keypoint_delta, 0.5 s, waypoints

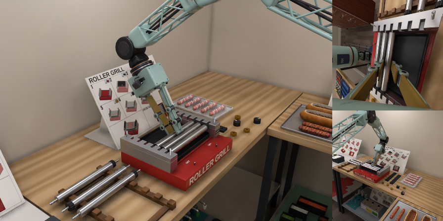R 35 579 1086, 47 81 -35, -65 59 48, 31. Base. Camera 688, 1 42 91, 100 -1 0

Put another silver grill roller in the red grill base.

R451421522496504503495502504
